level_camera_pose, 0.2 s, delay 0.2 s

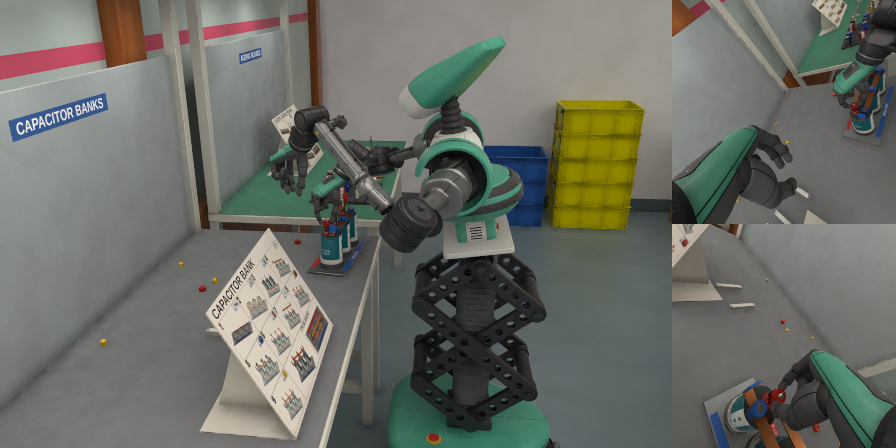R -47 626 1684, 0 100 -1, -97 -1 -26, 8, tips 16 30 125, 16 62 126, 7 45 63, -10 42 57, -22 42 51. L -117 450 1438, 0 100 1, 64 1 -77, 20, tips 15 -29 124, 24 -65 125, 6 -64 125, -10 -40 66, -21 -39 59. Base. Camera 784, -1 36 93, 100 3 0
R488656671500600499403499474008t500500500i500500500m500500500r500500500l500500500 L471613609500600501564501423020t500500500i500500500m500500500r500500500l500500500 B500500500

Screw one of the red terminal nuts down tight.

R488656671500600499403499474010t488500500i511500500m500499503r500499503l501499503
